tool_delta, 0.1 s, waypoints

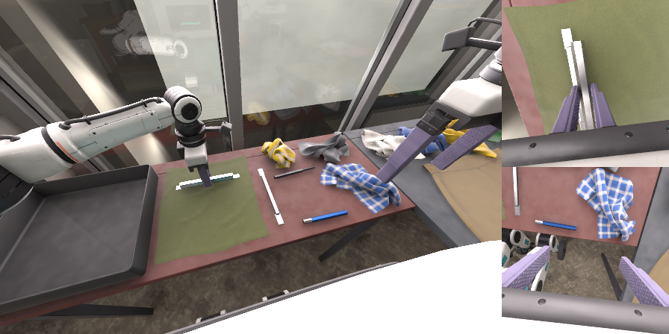R 327 253 218, 0 100 0, 97 0 25, 128. L -143 437 329, 0 100 0, 25 0 -97, 21. Base. Head -14 49. Camera 1276, 0 75 66, 100 0 0

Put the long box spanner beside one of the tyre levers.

R500500500 L500500508499501499479 B500500500 E496498
